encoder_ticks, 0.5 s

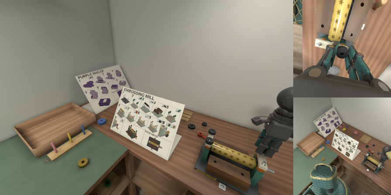R joints 116 44 71 109 108 84 -29, 698 -160 165, 0 1 -100, 100 -1 0, 30. Torso joints 595. Base. Camera 127 49 598, 74 48 -47, 55 -84 0
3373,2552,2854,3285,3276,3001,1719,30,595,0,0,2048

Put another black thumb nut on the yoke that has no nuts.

3372,2551,2854,3283,3276,3001,1719,40,595,0,0,2048
